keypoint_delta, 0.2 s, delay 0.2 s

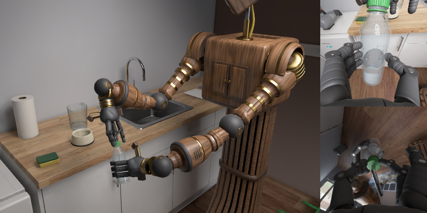R -182 575 1043, 22 89 -41, 10 40 91, 23, tips 0 -22 144, 23 78 145, 0 19 145, -23 78 145. L -152 665 999, -72 39 58, 68 17 72, 49, tips 0 34 144, 23 -33 146, 0 -33 146, -23 -32 147. Camera 1697, 1 37 93, 100 -2 0

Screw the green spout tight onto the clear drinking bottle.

R499500501501506513498494486t500523490i500500500m500467483r500501499 L499501500489497489510503510t500478494i500513497m500513497r500514497
